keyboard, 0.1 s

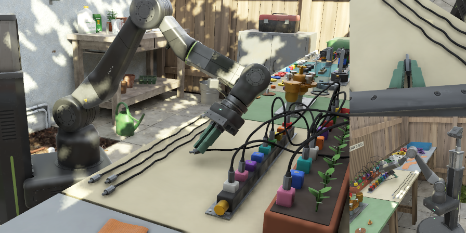R 72 361 951, -62 75 -24, -35 1 94, 12. Base. Camera 405, 0 28 96, 100 -1 0

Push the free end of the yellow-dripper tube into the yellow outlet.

> d8 r19 w3 i1 e1 l5 x12
